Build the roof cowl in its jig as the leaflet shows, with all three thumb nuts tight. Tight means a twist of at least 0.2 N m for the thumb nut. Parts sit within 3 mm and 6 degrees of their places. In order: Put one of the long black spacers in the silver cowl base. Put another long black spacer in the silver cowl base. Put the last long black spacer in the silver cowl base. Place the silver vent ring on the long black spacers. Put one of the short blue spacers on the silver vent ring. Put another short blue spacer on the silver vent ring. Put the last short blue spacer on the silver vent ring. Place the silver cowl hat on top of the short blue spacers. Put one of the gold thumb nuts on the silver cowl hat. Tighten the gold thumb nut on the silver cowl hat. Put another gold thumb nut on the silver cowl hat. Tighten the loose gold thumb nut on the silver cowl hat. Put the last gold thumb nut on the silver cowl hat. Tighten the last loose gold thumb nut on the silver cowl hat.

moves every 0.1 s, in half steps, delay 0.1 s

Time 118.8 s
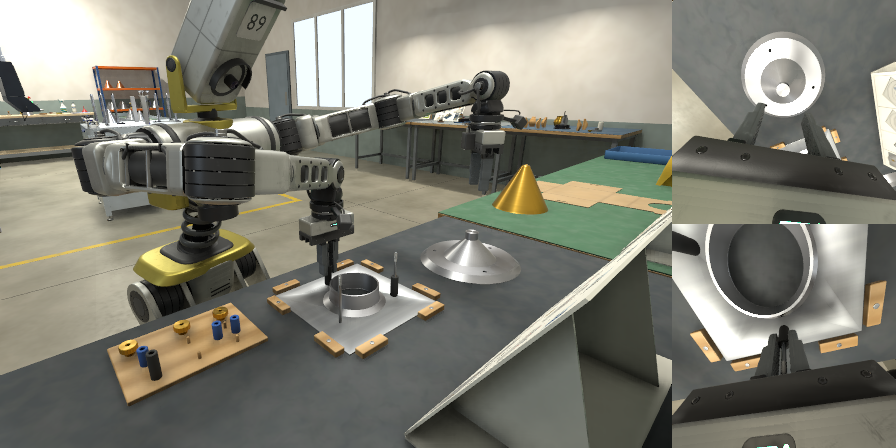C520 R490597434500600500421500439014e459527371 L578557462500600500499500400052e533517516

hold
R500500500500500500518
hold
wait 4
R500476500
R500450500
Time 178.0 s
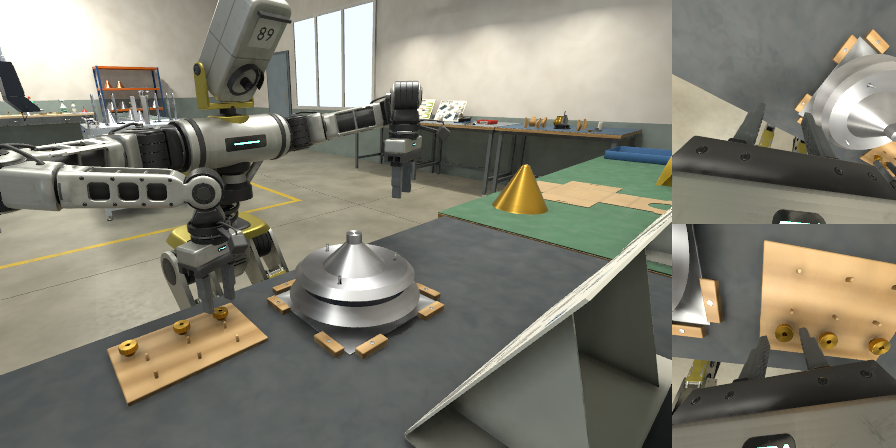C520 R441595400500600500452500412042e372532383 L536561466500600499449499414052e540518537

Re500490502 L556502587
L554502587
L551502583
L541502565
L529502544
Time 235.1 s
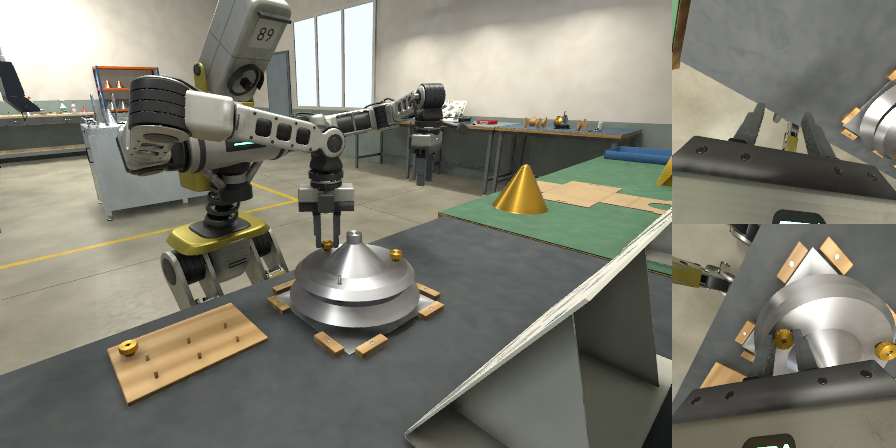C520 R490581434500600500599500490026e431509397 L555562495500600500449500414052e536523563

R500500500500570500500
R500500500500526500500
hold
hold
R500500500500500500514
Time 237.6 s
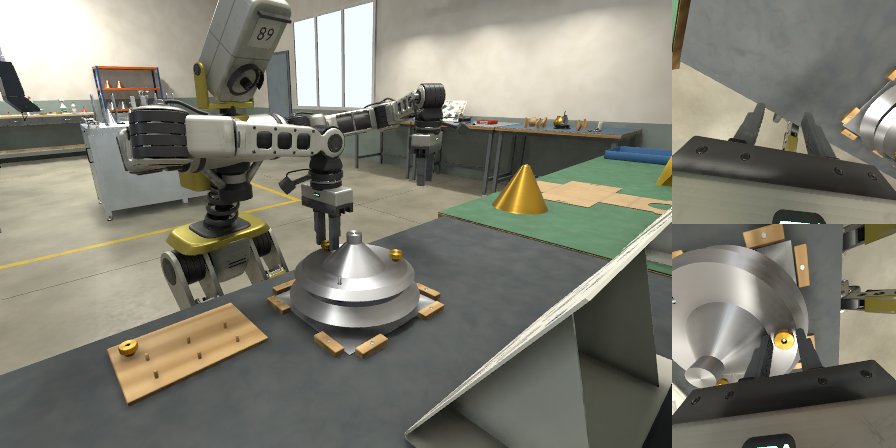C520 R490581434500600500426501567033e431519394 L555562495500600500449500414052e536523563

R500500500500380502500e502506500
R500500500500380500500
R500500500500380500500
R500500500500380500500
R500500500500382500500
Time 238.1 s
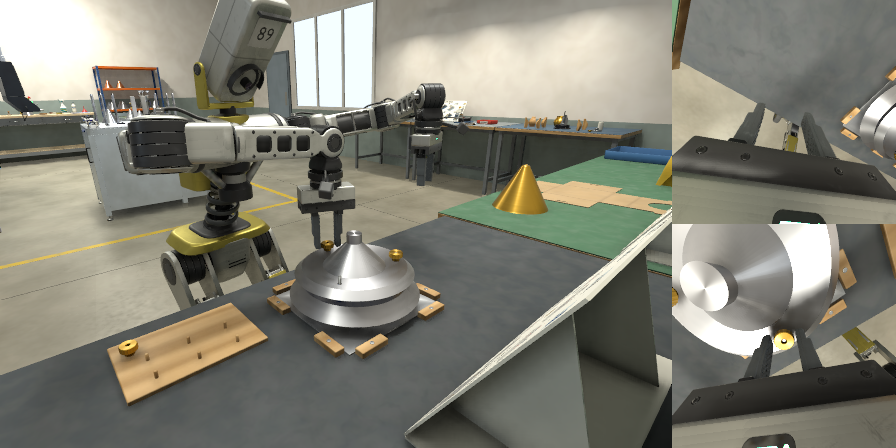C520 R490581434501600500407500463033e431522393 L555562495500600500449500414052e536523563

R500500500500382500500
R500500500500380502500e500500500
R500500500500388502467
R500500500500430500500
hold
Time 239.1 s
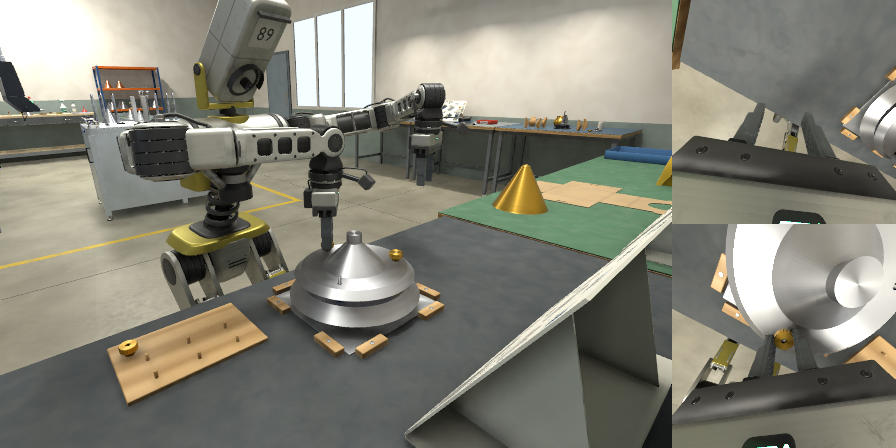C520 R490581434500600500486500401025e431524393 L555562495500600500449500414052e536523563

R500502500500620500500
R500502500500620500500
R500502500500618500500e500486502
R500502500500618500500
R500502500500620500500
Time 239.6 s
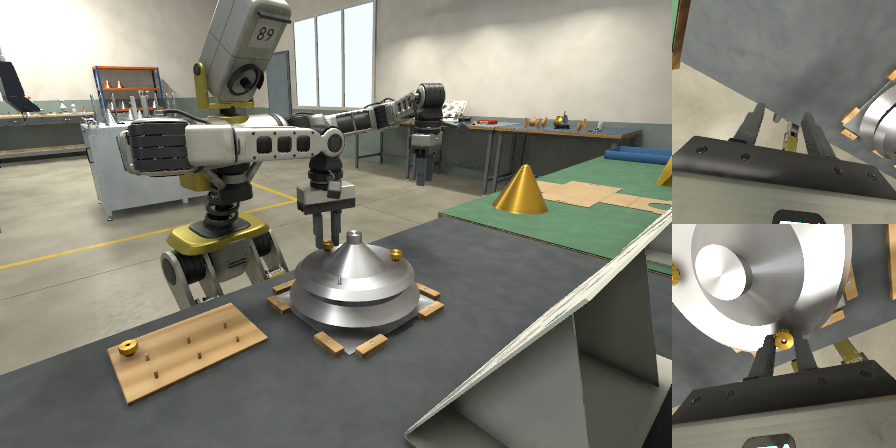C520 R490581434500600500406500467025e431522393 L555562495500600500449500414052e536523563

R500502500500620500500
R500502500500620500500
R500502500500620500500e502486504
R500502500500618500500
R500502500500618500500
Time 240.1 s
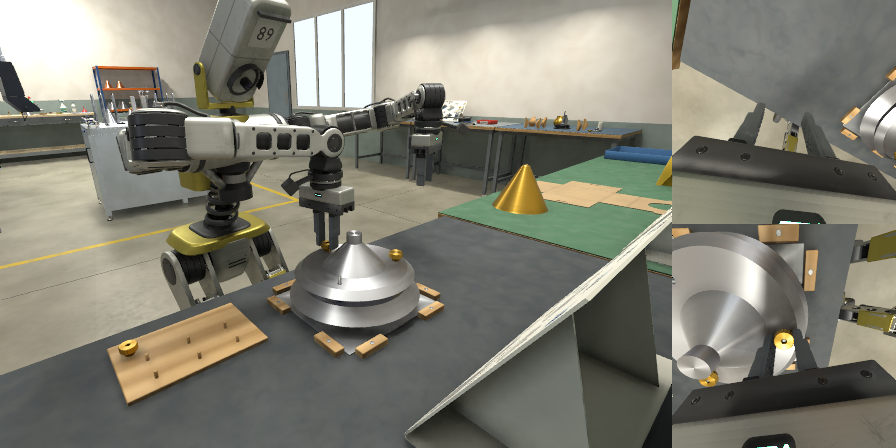C520 R490581434500600500438500578025e431518394 L555562495500600500449500414052e536523563

R502502500500620500500
R502502500500620500500e501482506
R502502500500620500500
R500502500500620500500
R500502500500620500500
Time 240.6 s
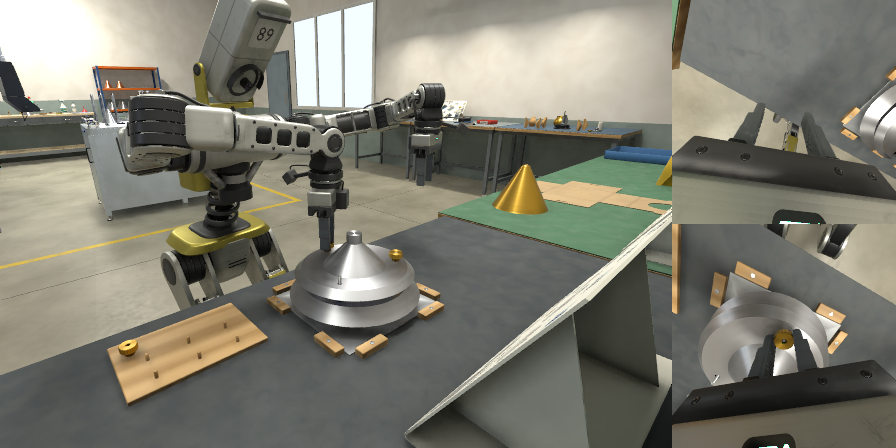C520 R490581434500600500532500595025e431515395 L554562495500600500449500414052e536524563

R500502500500620500500
R500502500500620500500
R500502500500618500500
R500502500500618500500e499476508
R500502500500620500500
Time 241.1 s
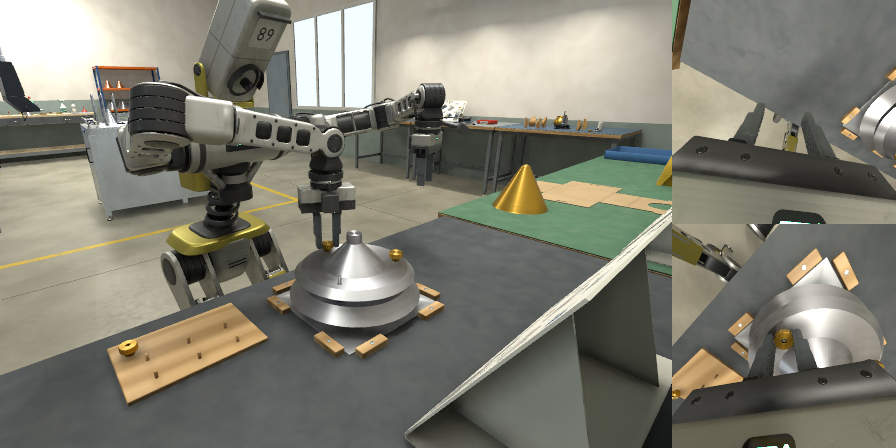C520 R490581434500600500599500513025e431511396 L555562495500600500449500414052e536523563

R500502500500612500500
R500502500500570500500
hold
R500502500500504500500
hold
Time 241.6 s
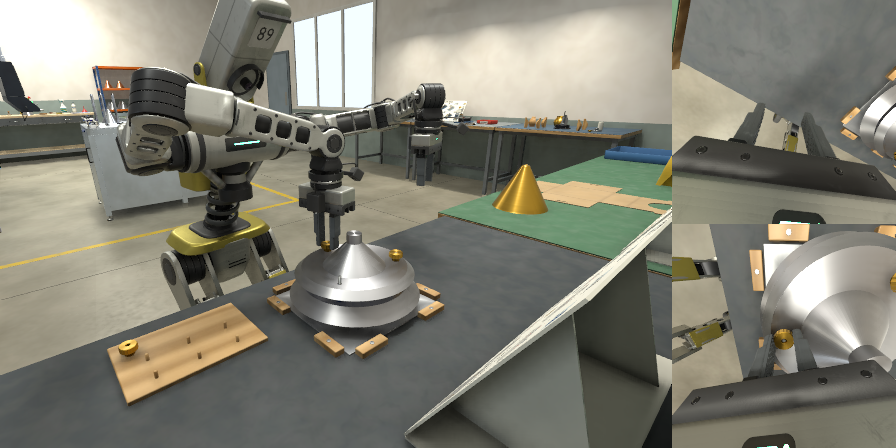C520 R490581434500600500581500441025e431507398 L555562495500600500449500414052e536523563

hold
R500502500500498500515
R500502500500498500508
hold
hold
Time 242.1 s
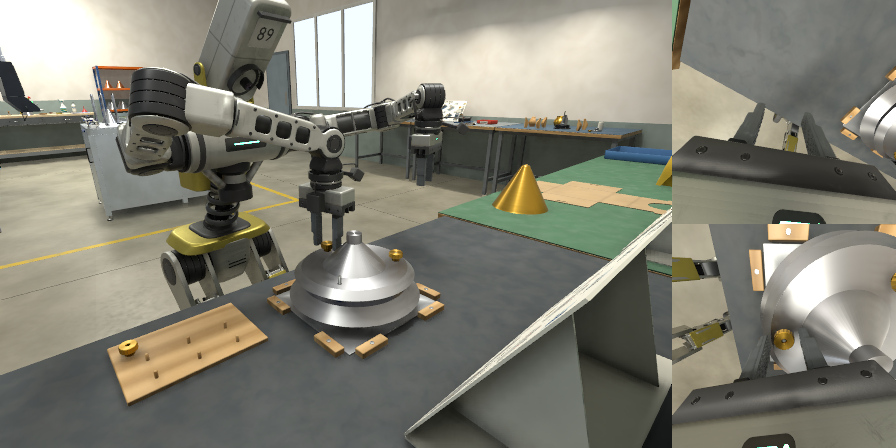C520 R490581434500600500581500441036e431507398 L555562495500600500449500414052e536523563

R500498500500492500500
R500498500500450500500
R500500498500406500500
R500500498500386500500
R500500500500382500500
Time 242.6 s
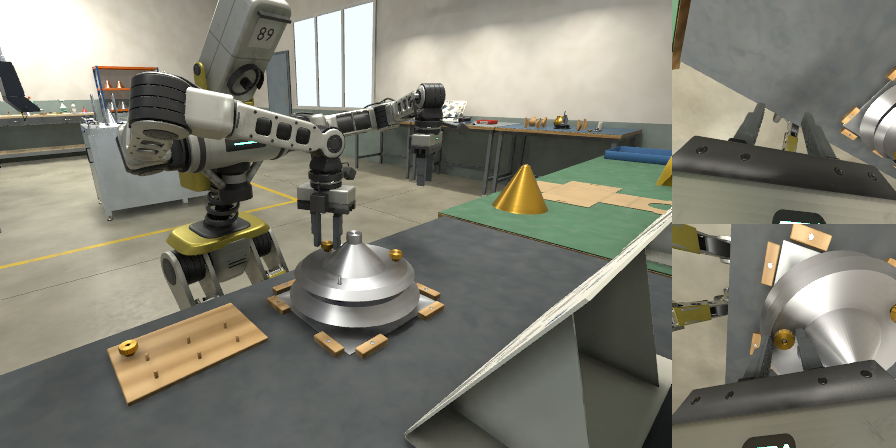C520 R490581434500600500599500484033e431510396 L555562495500600500449500414052e536523563

R500500500500380500500
R500500500500380500500
R502500500500382498500e498510496
R500500500500382500500
R500500500500380500500
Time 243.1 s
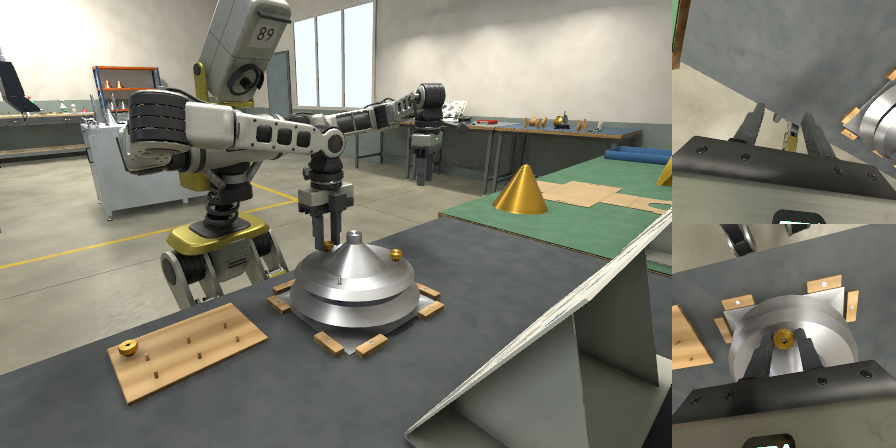C520 R490581434500600500567500574033e431514395 L555562495500600500449500414052e536523563

R500500500500380500500
R500500500500380500500
R500500500500382500500
R500500500500382500500
R500502500500380500500e497508496
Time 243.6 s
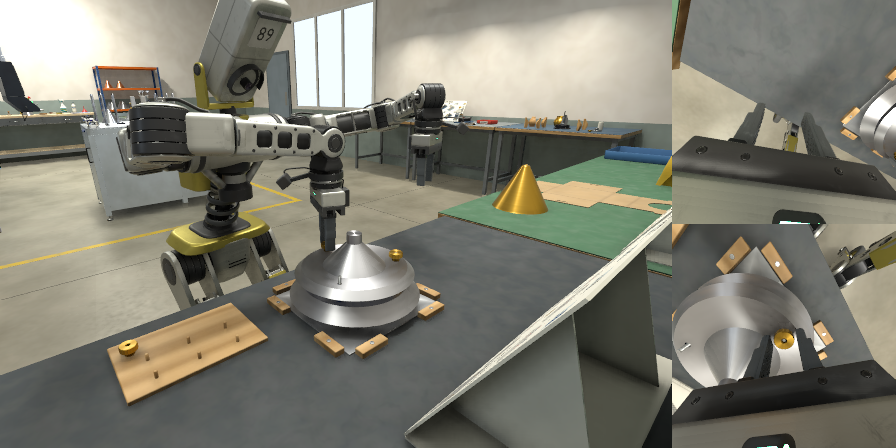C520 R491581434500600500463500593033e431518394 L555562495500600500449500414052e536523563

R500500500500380500500
R500500500500382500500
R500500500502382500500
R500500500500380500500
R500500500500380500500
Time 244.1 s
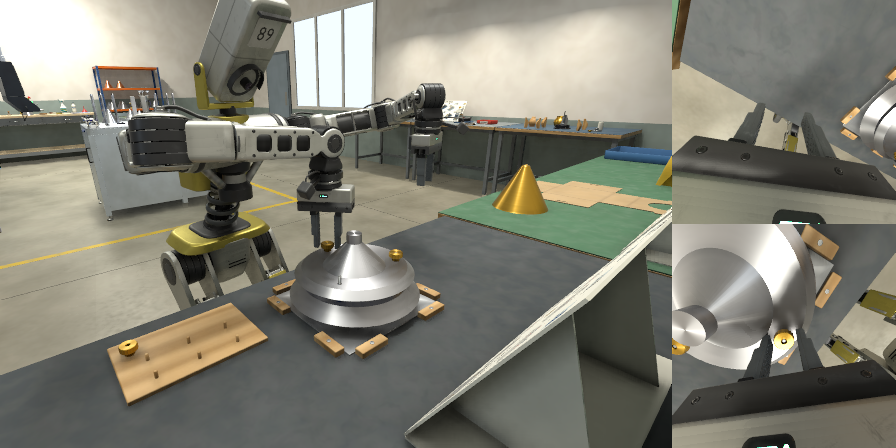C520 R490581434500600500400500507033e431521393 L555562495500600500449500414052e536523563

R500500502500380500500e502506500
R500500500500382500500
R500500500500382500500
R500500500500380500500
R500500500500388500467
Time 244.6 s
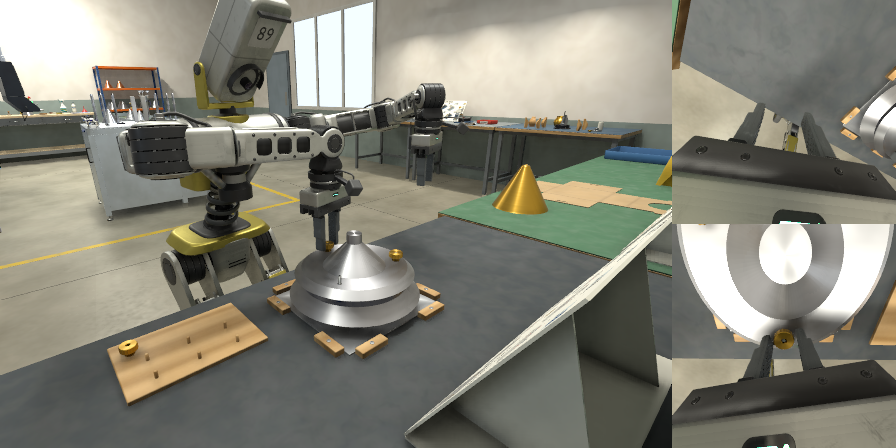C520 R490581434500600500450500414033e431524393 L555562495500600500449500414052e536523563

R500500500500430500500
hold
hold
R500500500500508500500
R500500500500546500500e502492502
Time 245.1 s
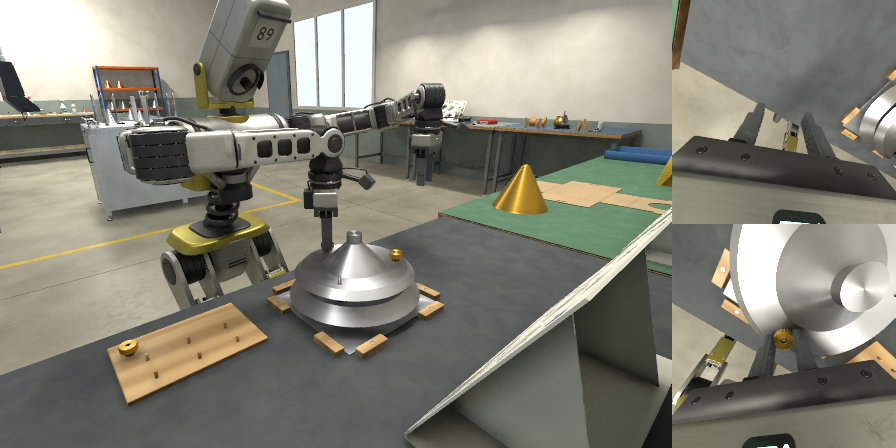C520 R490581434500600500501500400025e431525393 L555562495500600500449500414052e536523563

R500500500500588500500
R500502500500608500500
R500502500500612500500
R500502500500612500500e500488502
R500500500500612500500
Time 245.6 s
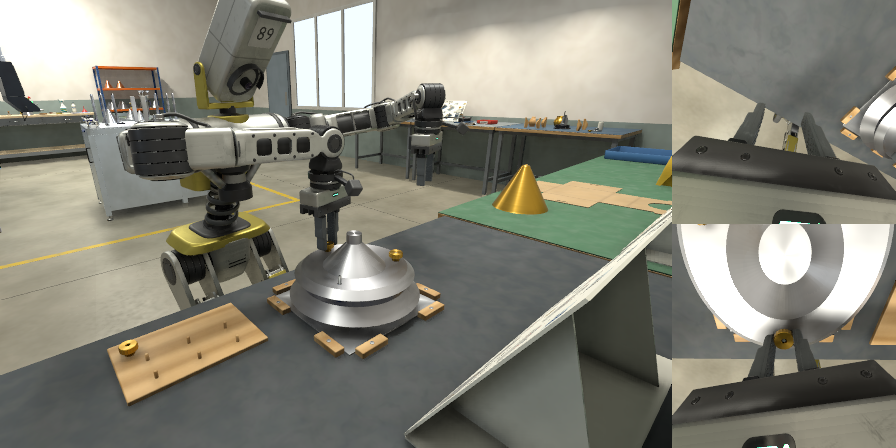C520 R490581434500600500432501427025e431524393 L555562495500600500449500414052e536523563

R500500500500614500500
R500502500500614500500
R500502500500612500500
R500502500500612500500e502484504
R500502500500612500500
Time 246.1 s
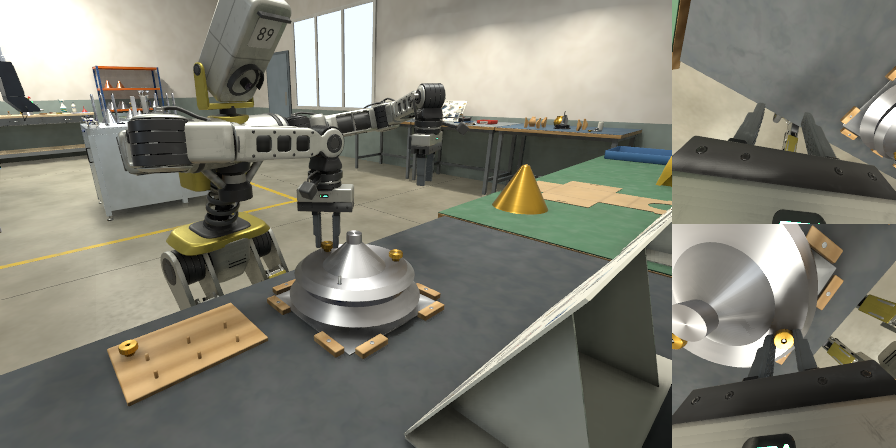C520 R490581434501600500406501533025e431520393 L555562495500600500449500414052e536523563

R500502500500612500500
R500502500500612500500
R500502500500612500500
R500502500500612500500
R500502500500614500500
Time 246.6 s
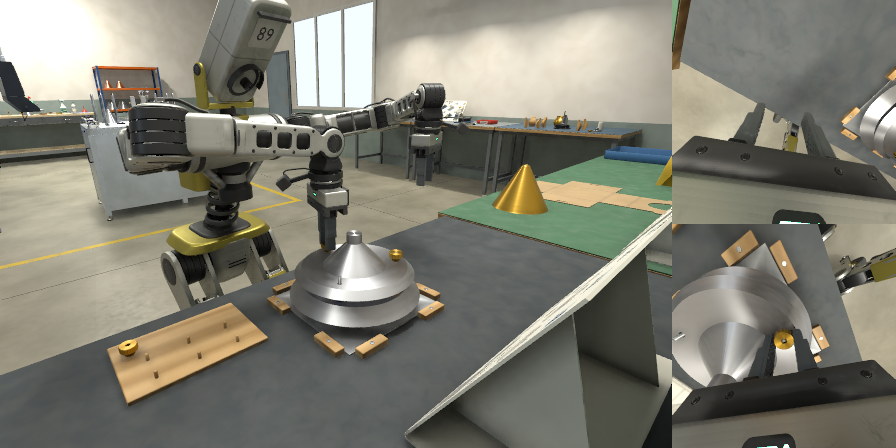C520 R490581434500600500471501596025e431518394 L555562495500600500449500414052e536523563

R500502500500614500500e500482504
R500502500500612500500
R500502500500612500500
R500502500500612500500
R500502500500612500500
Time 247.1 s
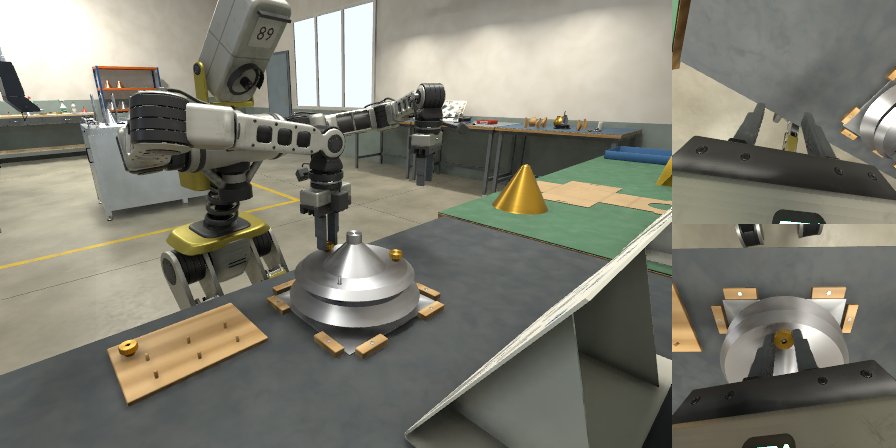C520 R490581434500600500569500572025e431514395 L555562495500600500449500414052e536523563

R500502500500606498500
R500502500500568498500
R500500500500528500500
hold
hold
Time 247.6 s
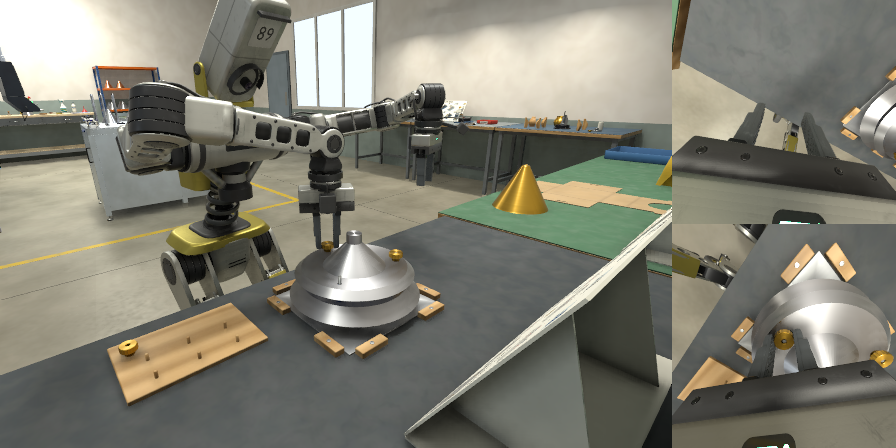C520 R490581434500600500599500510026e431512396 L555562495500600500449500414052e536523563

R500500498500544500500e501486506
R500500498500588500500
R500500500500604500500
R500500500500600500500
R500500500500564500500
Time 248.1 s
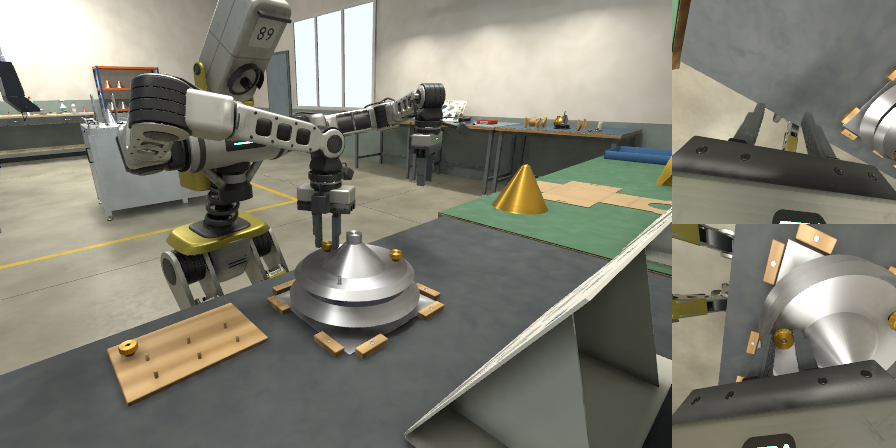C520 R490581434500600500592500461027e431508397 L555562495500600500449500414052e536523563

R500500500500524500500
hold
hold
R500500500500502500515
R500500500500502500510
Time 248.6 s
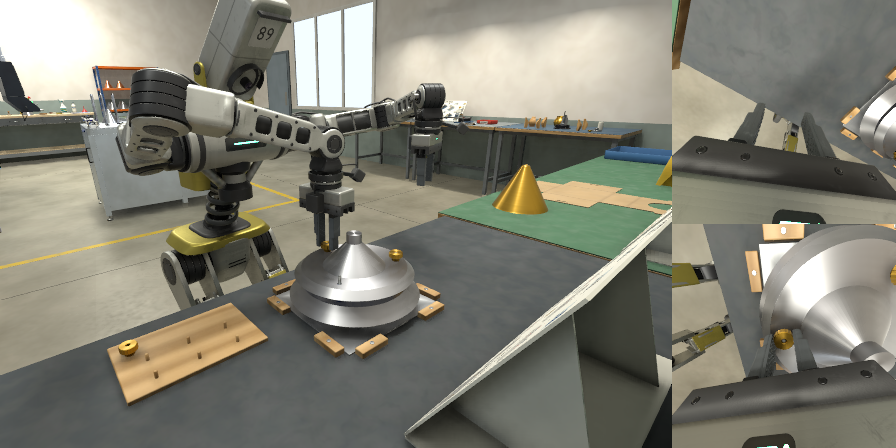C520 R490582434500600500577500437025e431507398 L555562495500600500449500414052e536523563

hold
hold
hold
hold
R498476498500496500500
R489456491500488500500
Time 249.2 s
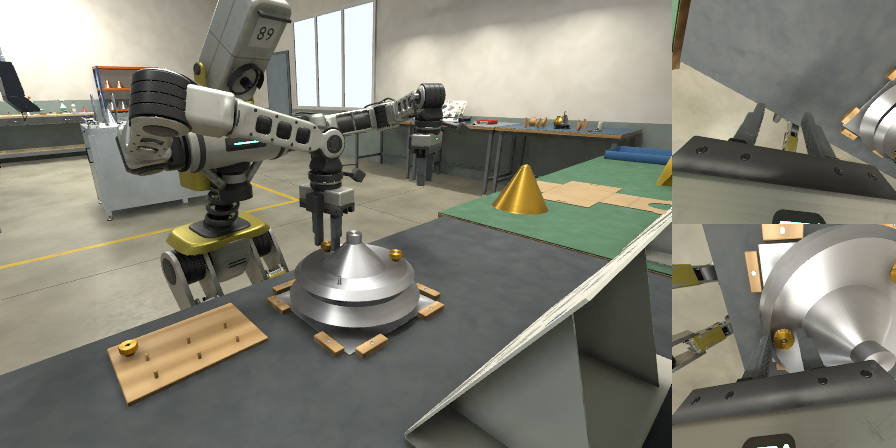C520 R490582434500600500577500436035e431507398 L555562495500600500449500414052e536523563

R461458471500462500500
R431476450500434500507
R417498436500418500500
R413514433500414502500
R411522435500412502500
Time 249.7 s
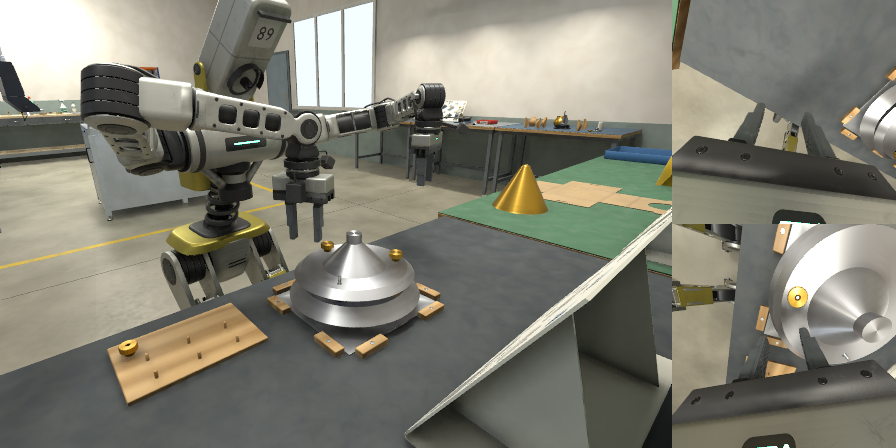C520 R475575422501600500598499483042e410508387 L555562495500600500449500414052e536523563

R411522435500412502500
R411520433500412500500e389530481
R411520433500412500500e388528493
R413520435500412502500
R413520435500412502500
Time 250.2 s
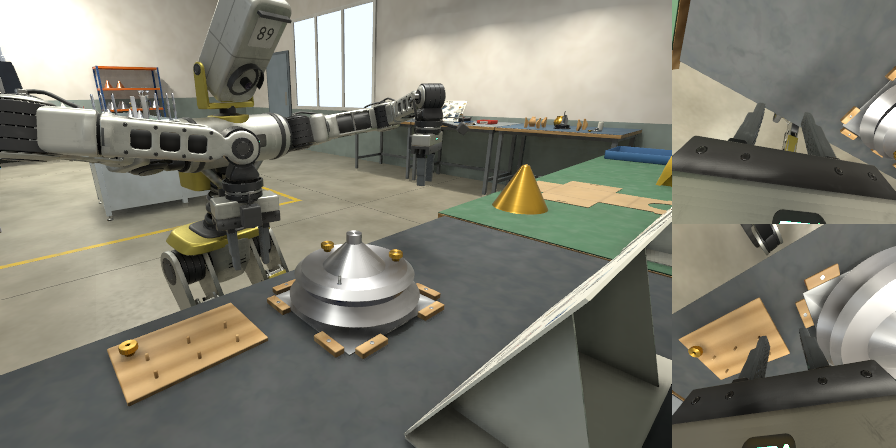C520 R453580406501600500584499553042e385515383 L555562495500600500449500414052e536523563

R411522433500412500500
R411522433500412500500
R413520433498412502500
R413522433498410502500
R413526435500412500500
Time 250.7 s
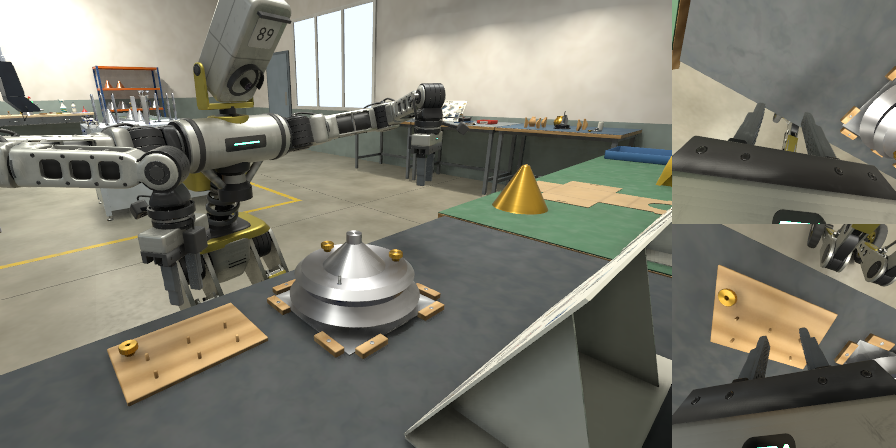C520 R429585389500600500519500598042e357527389 L555562495500600500449500414052e536523563

R419528440500418500500
R443534457500442502500
R471538476500468502500
R491526491498486500500
hold
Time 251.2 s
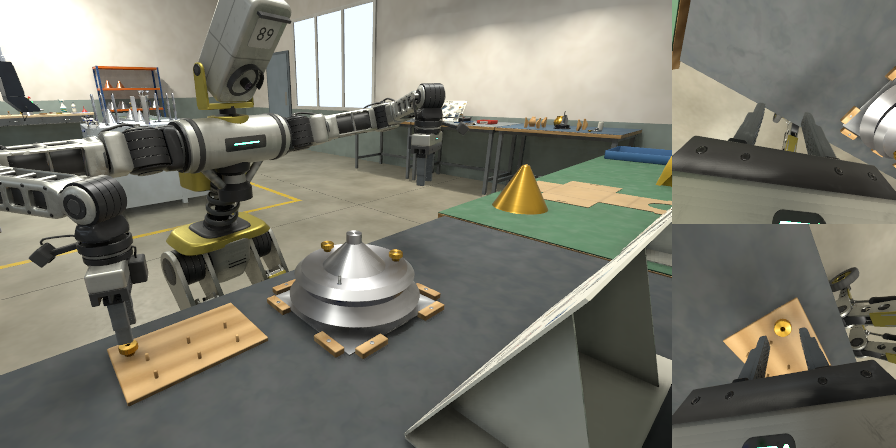C520 R411594376500600500459500591042e343534398 L555562495500600500449500414052e536523563

R500500500500500500500
hold
hold
R500510502
R500522502
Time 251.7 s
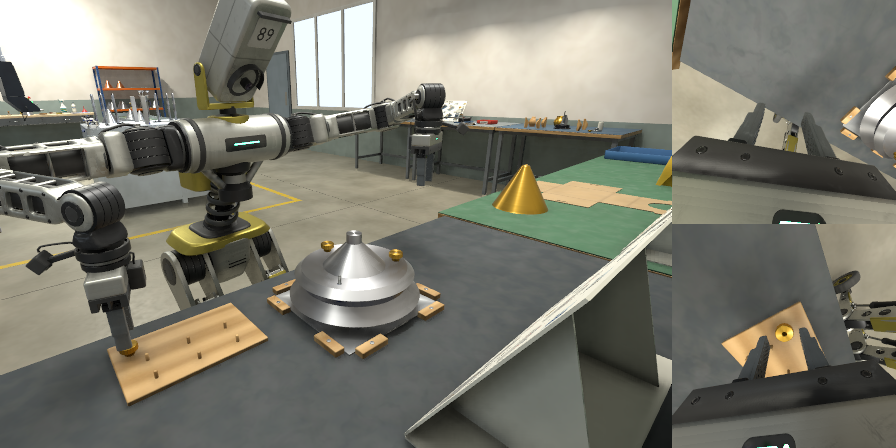C520 R411595376500600500458500591042e343534398 L555562495500600500449500414052e536523563

R500526500
R500522498
R500512500
hold
hold
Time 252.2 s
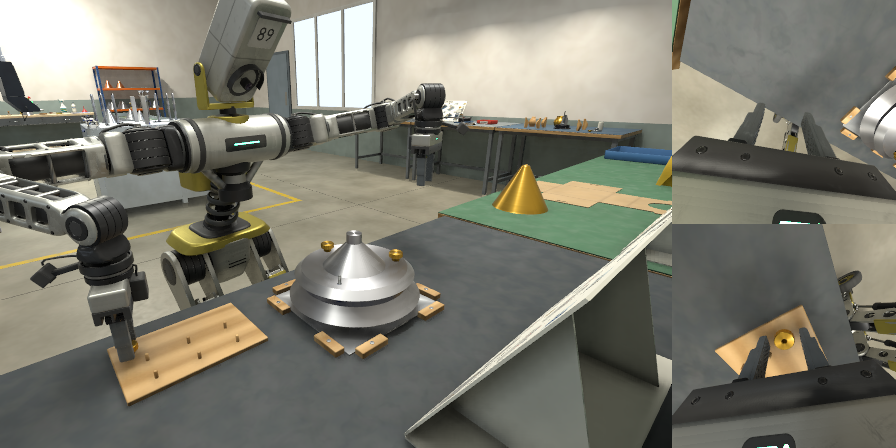C520 R411600376500600500458500591042e343534398 L555562495500600500449500414052e536523563

R500500500500500500460
R500500500500500500460
R500500500500500500472
hold
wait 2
R500478500
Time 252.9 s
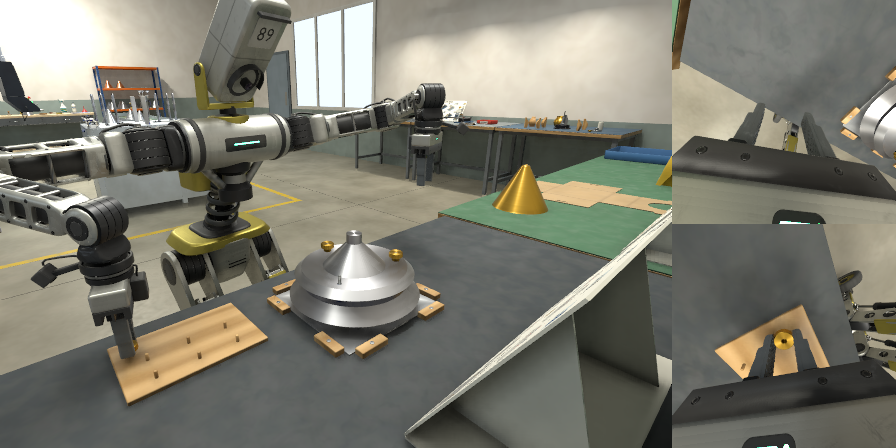C520 R411600376500600500458500591025e343534398 L555562495500600500449500414052e536523563

R504454500500498500500
R520432504500484500500
R539422511500466500500
R566436518500444500500e553468464
R590460525500426500500e576456455
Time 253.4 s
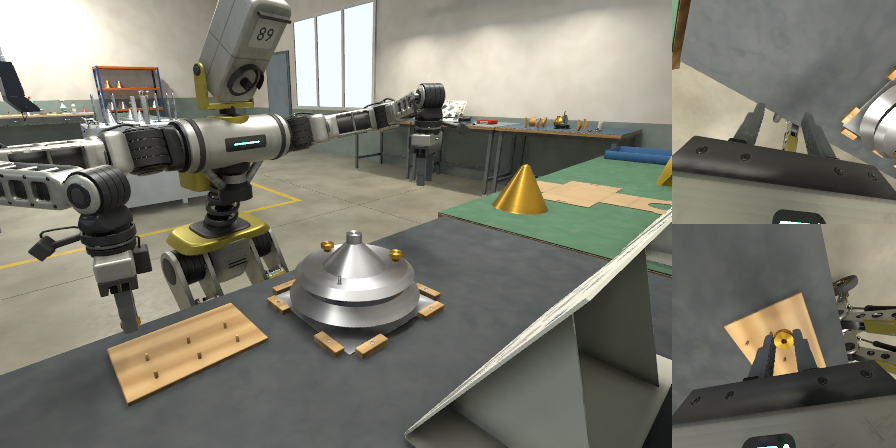C520 R415587377501600500447500585025e345532396 L555562495500600500449500414052e536523563

R602476526500418500500
R602478526500416500500
R599480528500414500500
R599480528500414500500
R601478528500416500500e598468486
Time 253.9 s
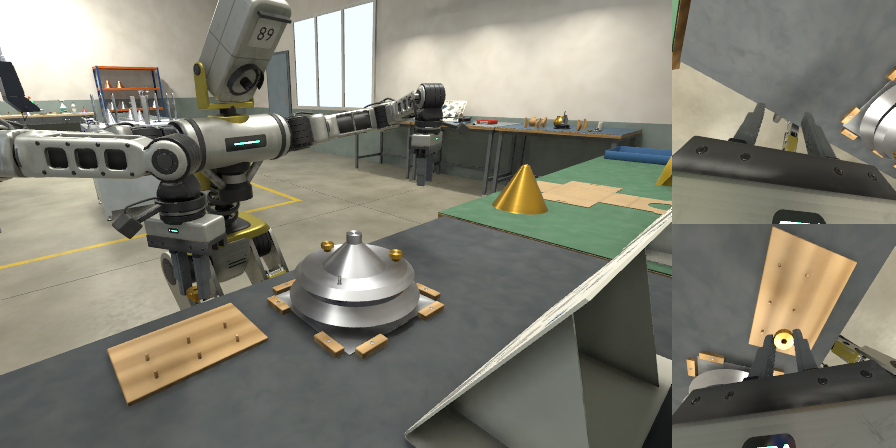C520 R441579383500600500403500525025e369521385 L555562495500600500449500414052e536523563

R601478528500416498500e601472494
R602478526500414498500e601480500
R600480526500414500500e602488506
R599480528500414500500e601490514
R601478528500416498500e598496520
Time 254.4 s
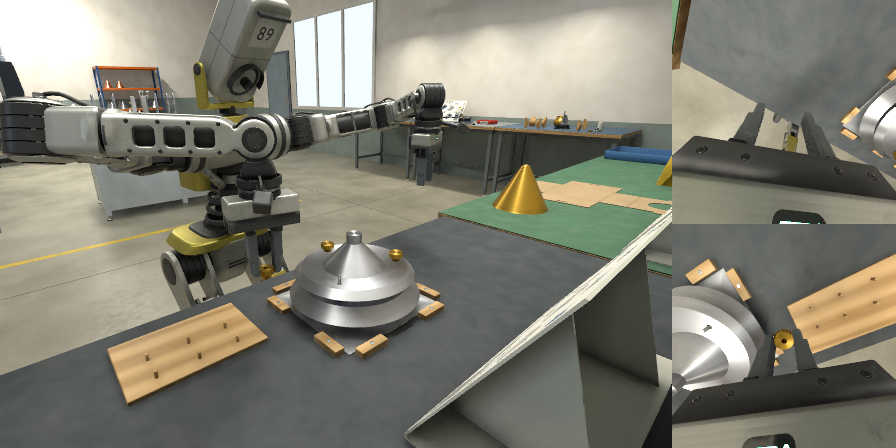C520 R469573390499600500415500447025e398515383 L555562495500600500449500414052e536523563

R602478526500416498500e597496528
R594484525500420500500
R572498521500438498500
R545510511500460498500
R522508503498480498500
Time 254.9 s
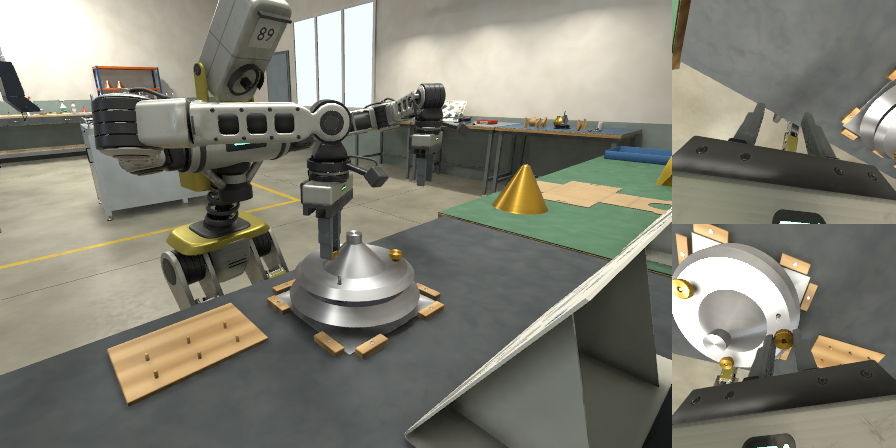C520 R494569397499600501471500404025e423515390 L555562495500600500449500414052e536523563

R506504501
hold
hold
hold
hold
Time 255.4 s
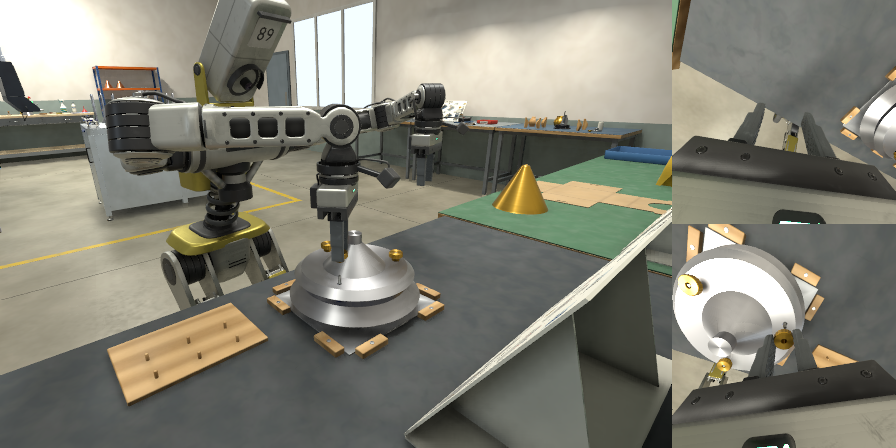C520 R497571398500600500480500402025e425516391 L555562495500600500449500414052e536523563

R500514498
R498528498
R498532500
R500524500
R500520500
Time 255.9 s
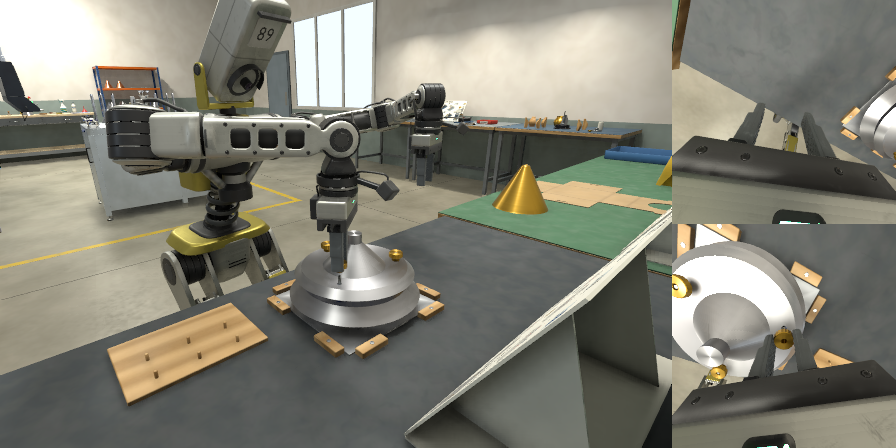C520 R497576397500600500480500402025e425519390 L555562495500600500449500414052e536523563

R500518500
R500518500
R500518500
R500512500
hold
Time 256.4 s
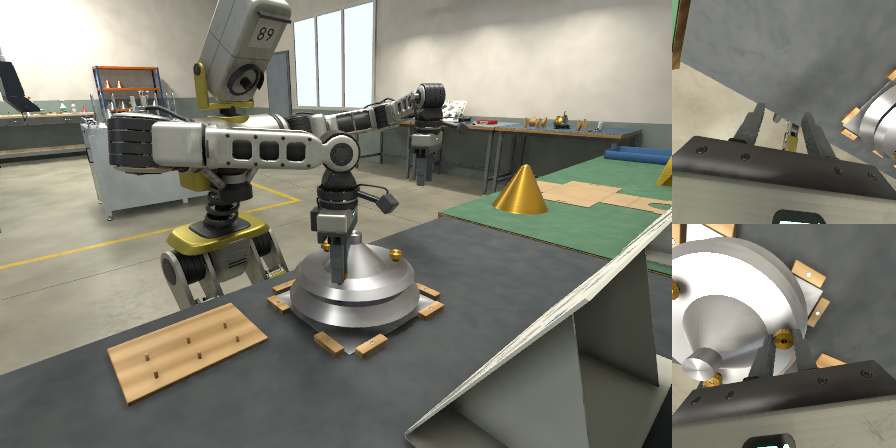C520 R497580397500600500480500402025e425521390 L555562495500600500449500414052e536523563

hold
R500504500500548500500
R500504500500596500500
R500504500500614500500e500490502
R500504500500616500500
R500504500500618500500
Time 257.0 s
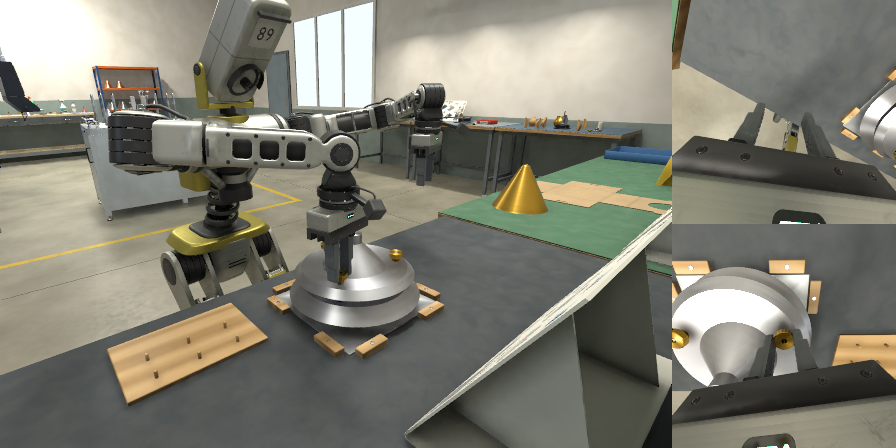C520 R497580397500600500431500428025e425520390 L555562495500600500449500414052e536523563

R500504500500618500500e500486504
R500504500500618500500
R500504500500618500500
R500504500500616500500
R500504500500616500500
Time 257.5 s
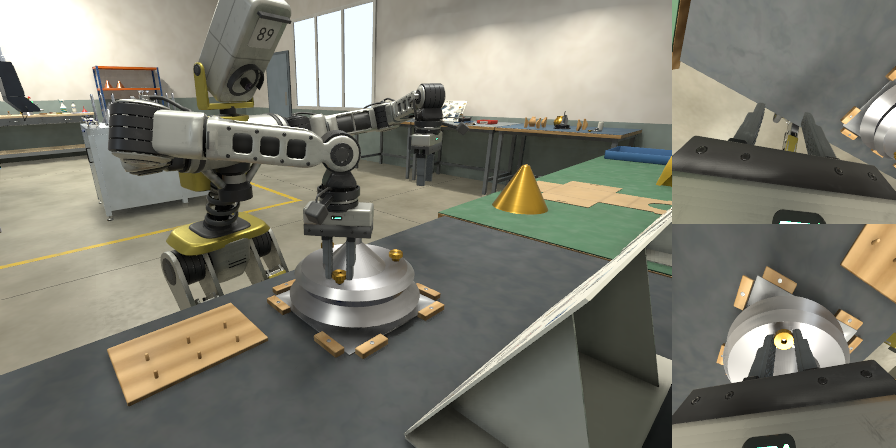C520 R497581398500600500407500538025e426516391 L555562495500600500449500414052e536523563

R500504500500618500500
R500504500500618500500e500486504
R500504500500618500500
R500504500500618500500
R500504500500616500500e501484506
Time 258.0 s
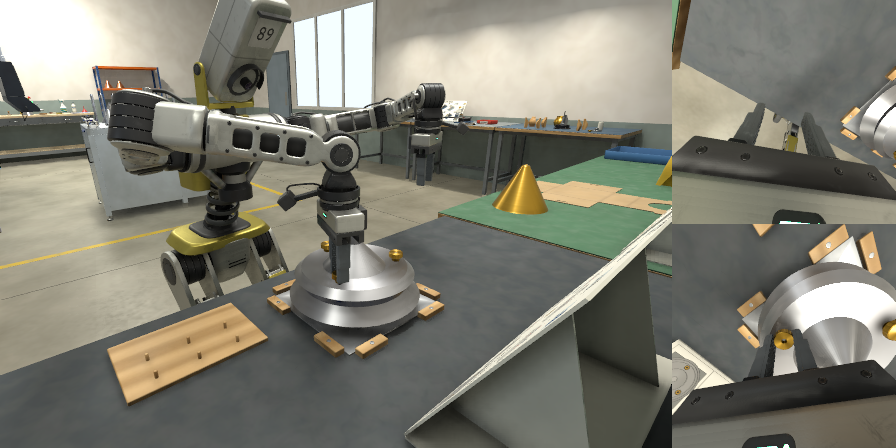C520 R497581398500600500479500598025e426514392 L555562495500600500449500414052e536523563

R500504500500616500500
R500504500500616500500
R500504500500618500500
R500504500500618500500
R500504500500616500500e505480511
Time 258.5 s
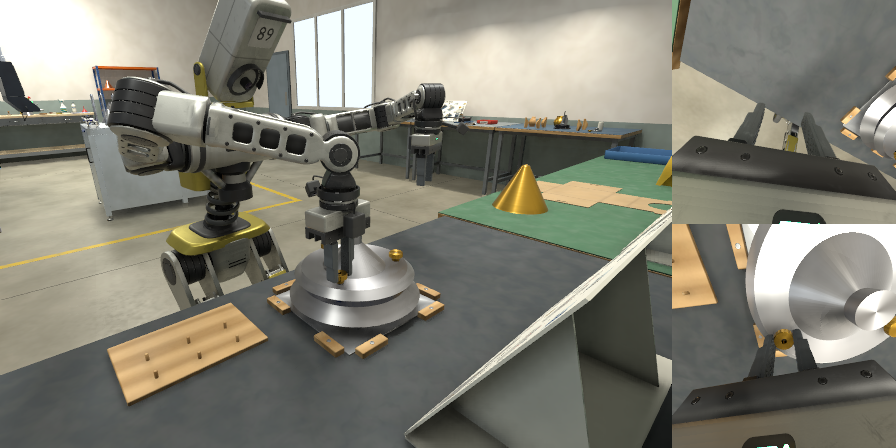C520 R497581398500600500577500564025e426510393 L555562495500600500449500414052e536523563

R500504500500616500500
R500504500500618500500
R500504500500618500500
R500504500500616500500
R500504498500616500500
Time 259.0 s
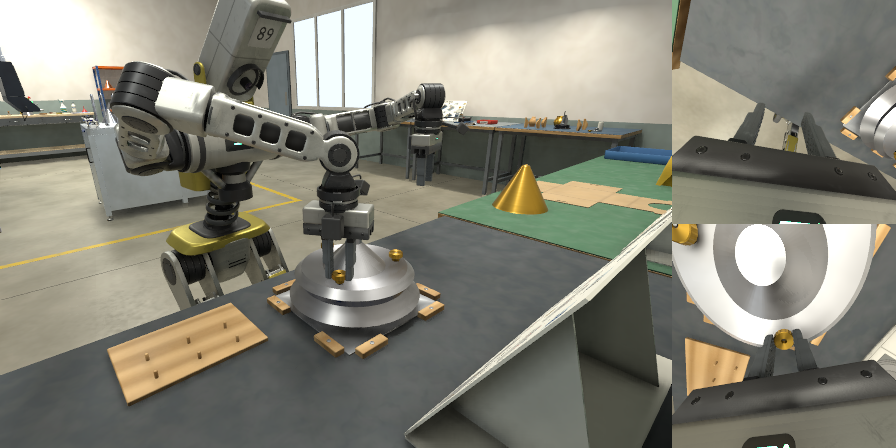C520 R497581398500600500592500462025e427505396 L555562495500600500449500414052e536523563

R500504498500608500500
R500504498500570500500
Re505492509
hold
hold
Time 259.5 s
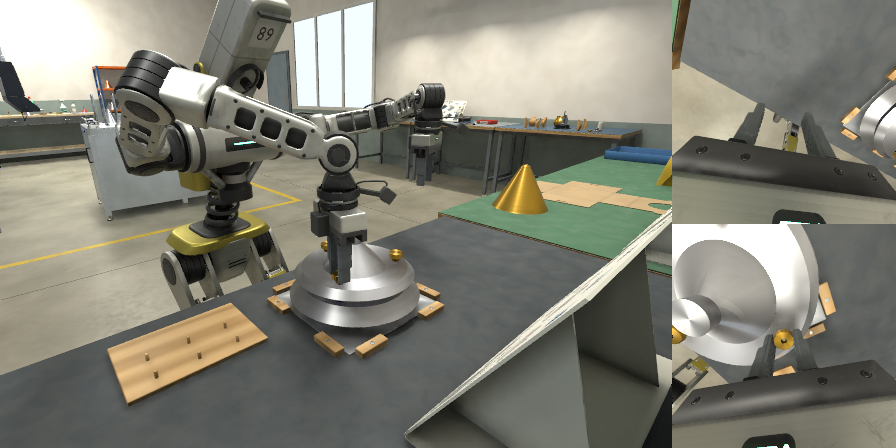C520 R497581398500600500543500410025e429501399 L554562495500600500449500414052e536523563

R500504498500500500514
R500504498500500500508
hold
hold
R500498502500492500500
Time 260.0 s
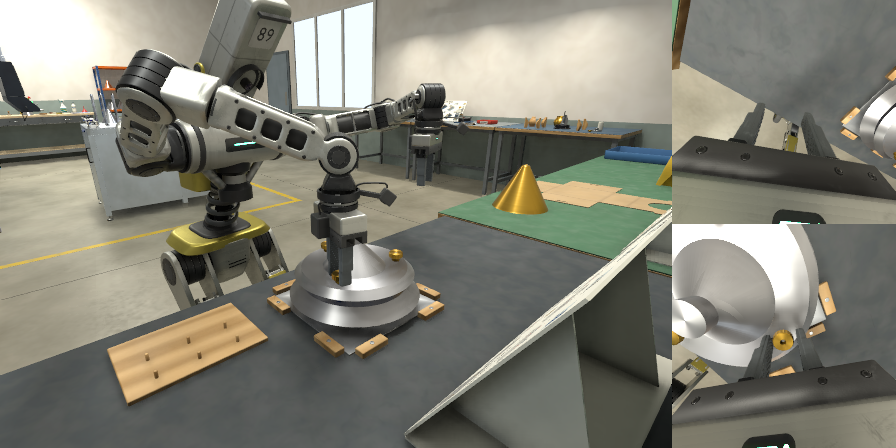C520 R497581397500600500543500410033e429501399 L555562495500600500449500414052e536524563

R500500500500452500500
R500500500500406500500
R500500500500384500500
R500500500500382500500
R500500500500382500500
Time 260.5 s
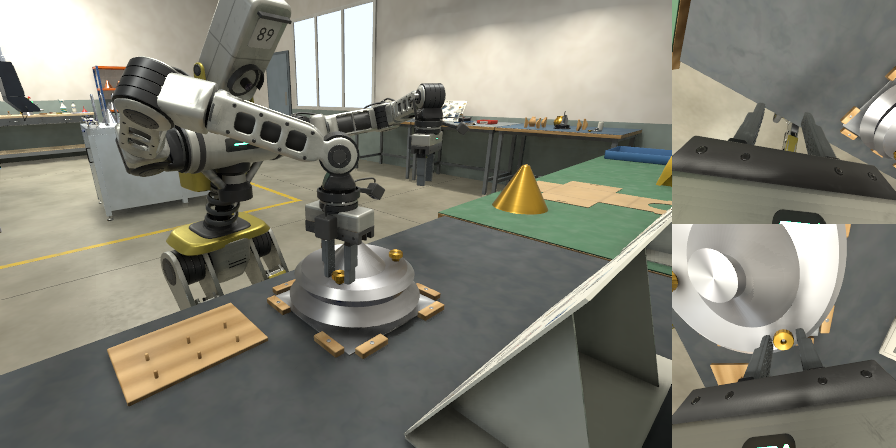C520 R497581397500600500586500448033e428504397 L555562495500600500449500414052e536523563

R500500500500380500500
R500500502500380500500
R500500500500382500500e497510494
R500500500500382500500
R500500500500380500500
